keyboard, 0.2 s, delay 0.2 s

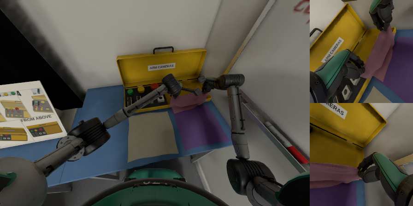R 301 448 441, 1 100 8, 16 -8 98, 0, tips 15 43 122, 23 56 125, 5 53 125, -10 43 56, -22 42 51. L 120 449 401, 3 100 6, -36 7 -93, 0, tips 16 -44 123, 22 -56 127, 4 -57 124, -12 -50 122, -28 -52 110. Base. Head 0 46. Camera 1315, 0 78 62, 100 0 0

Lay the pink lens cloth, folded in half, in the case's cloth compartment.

R> f9 w20 i1 L> f11 w19 i1 l1
